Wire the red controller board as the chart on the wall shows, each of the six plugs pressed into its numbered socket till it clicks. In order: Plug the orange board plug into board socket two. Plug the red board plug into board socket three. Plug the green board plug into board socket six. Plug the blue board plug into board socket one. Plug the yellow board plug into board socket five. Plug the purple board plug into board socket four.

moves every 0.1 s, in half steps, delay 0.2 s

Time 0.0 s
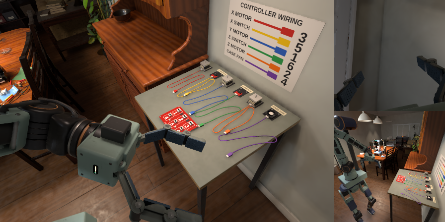C547 R507571281593527475516532594138e419500231

hold
R500494500
R500480500e500482500
R499464498e500464500
R500454500e499456498
R500452500e498460494
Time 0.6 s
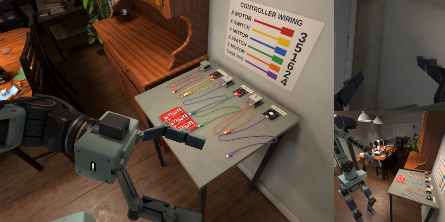C547 R507567281593527475516532594138e419499231

R500456500e499460496
R500466500e501460504
R500478500e504464511
hold
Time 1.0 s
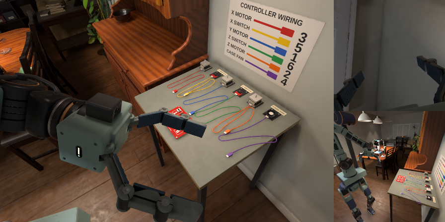C547 R507557281593527475516532594138e419489230

hold
hold
hold
hold
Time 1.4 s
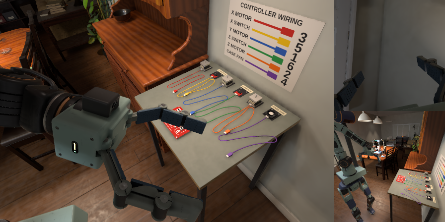C547 R507556281593527475516532594138e419485231

B501501503
B506504511
B512509523
B519515535
B524520546
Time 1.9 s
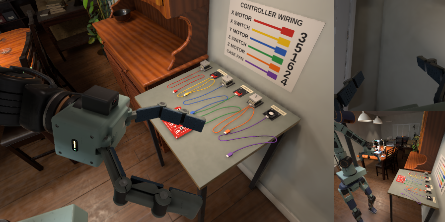C547 R507556283593527477514531594138e420485232

B528523555
B532526563
B535529568
B537532574
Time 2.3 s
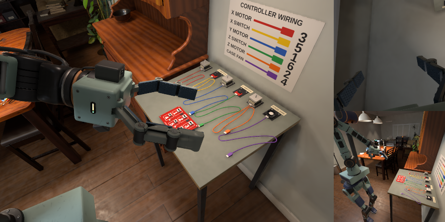C547 R507556305596527489502532595138e428485243

B537532576
R498500501 B537532576
B537532574
B536530570
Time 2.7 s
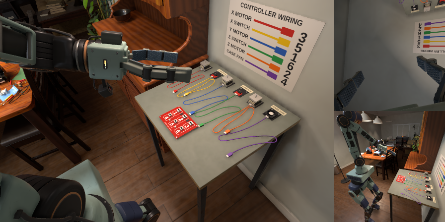C547 R503556336596527508484532593138e438485263

B533527565
B529524557
B524520547
B519515537
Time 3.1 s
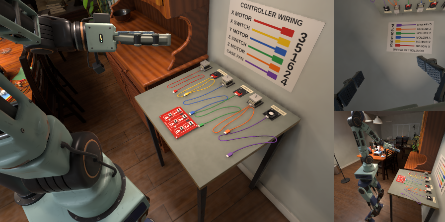C547 R488556374591527531461532587138e443485284

B513510526
B507505514
hold
hold
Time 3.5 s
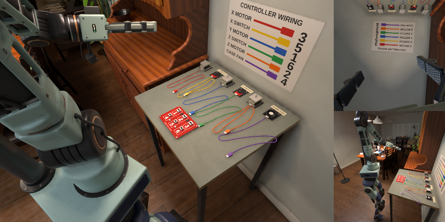C547 R478556390587527541451532581138e443485296

hold
hold
hold
R502500499
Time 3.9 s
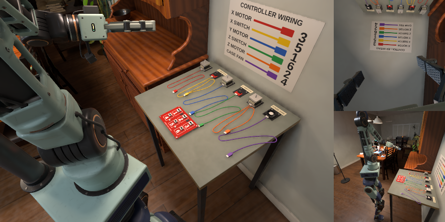C547 R477556391587527542451532581138e443485296

R511500496501506502500
R526500491504514505500
R544500486508522510500
R561500476511530513500e509500507
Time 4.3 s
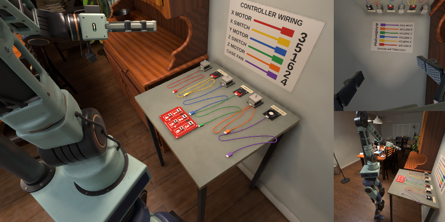C547 R478556390587527541452531582138e443485296

R577502466512538515500e512500510
R586504456514544516500e510498511
R594502443518550515500e508498512
R598502429520556514500e510498511
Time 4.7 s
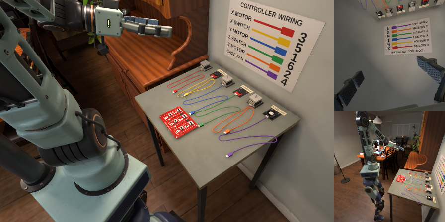C547 R494556384592535520473519594138e445485298

R599502420520560514500e511500513
R594502411521562512500e510500511
R583502405522560507500e510500509
R575502401521558505500e511500507
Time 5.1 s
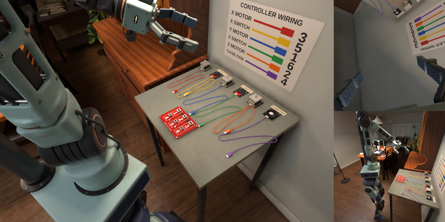C547 R516557368588545486514504599138e447485300

R565500402518556504500e509500507
R552500409516550503500e509500507
R540498416515544499500e506500504
R530498430512536498500e505500502
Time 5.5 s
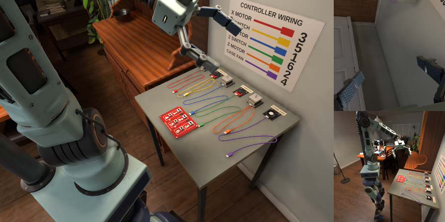C547 R532557346573554458555491583138e449485302

R521498446508528499500e505500502
R513498466504518499500
R505500483501508497500
R501500496
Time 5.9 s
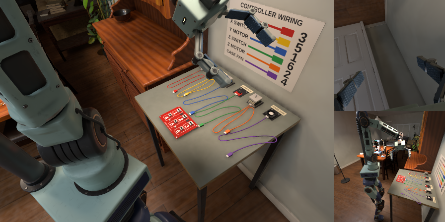C547 R538557333562557446573485567138e451485302

R500500500500500500500
hold
hold
R500498500
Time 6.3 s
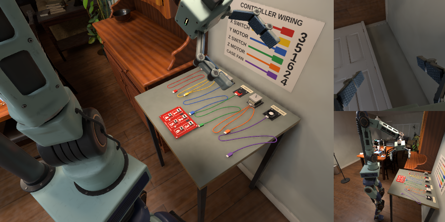C547 R539557331560557444575484564138e451485303

R501496502499502498500
R499494504503506497500
R501490508504510494500
R502484512506514492500
R502482516507518489500
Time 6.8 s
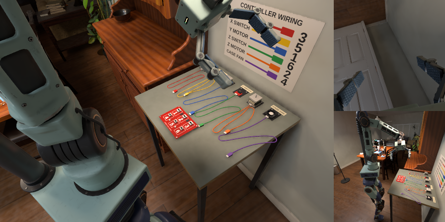C547 R539556331560557443576483563138e450484304

R502482523507522489500
R502486529508524487500
R502490535509526484500e499510568
R504496541511528483500e507514572
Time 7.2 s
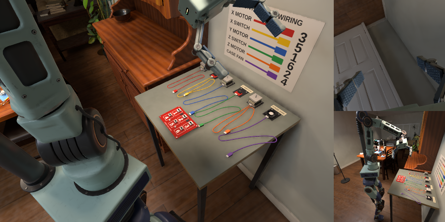C547 R539552335555556438582474550138e448485314

R508508546514530485500e514518580
R509520556514530486500e520526586
R513534559512532487500e530534589
R516548558512534487500e541542590
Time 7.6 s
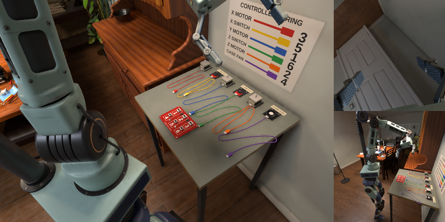C547 R540552344548555432587460529138e449488330

R521564558513534489500e551548584
R520578556514532493500e559554575
R521592554515534495500e567562567
R521602548516536496500e574568558
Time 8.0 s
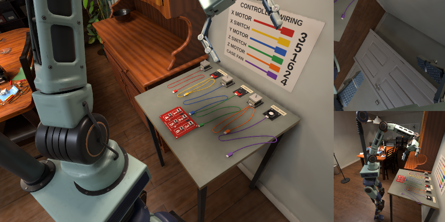C547 R543560355536558427587451505138e458497350

R521612541515536501500e581572548
R519618536516536503500e583576536
R515620529516538503500e583578523
R511618524515538505500e581578511
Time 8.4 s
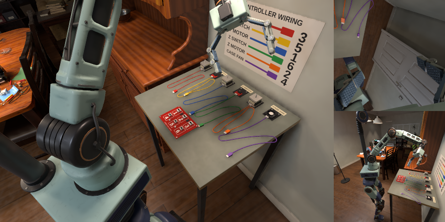C547 R548584368515566426582450472138e475512364

R509614518515536507500e578576504
R505604513515534507500e570568494
R501596510513534508500e564568488
R501586508512532509500e557566486
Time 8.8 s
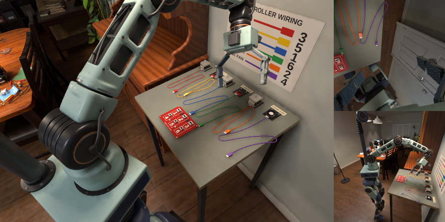C547 R551610373491573432572458445138e493531368

R498576505512530509500e550558484
R497562503509526507500e540548481
R499550503509522507500
R499540503506518506500
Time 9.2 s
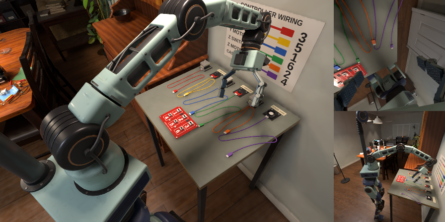C547 R551630375470577444558468425138e506546365

R498528501506512504500
R498516501503508501500
hold
R500502500
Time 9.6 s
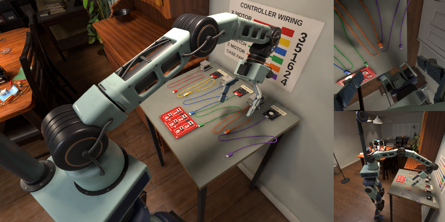C547 R551639376459578452549474417138e512554362

hold
hold
R501510502500498500460
R501522504501498502460
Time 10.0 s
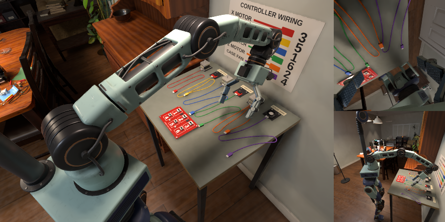C547 R551640375459578453547474416138e512555362

R501530504501498502460
R501532502500498500460
R501534502500500500460
R501536504502500499460
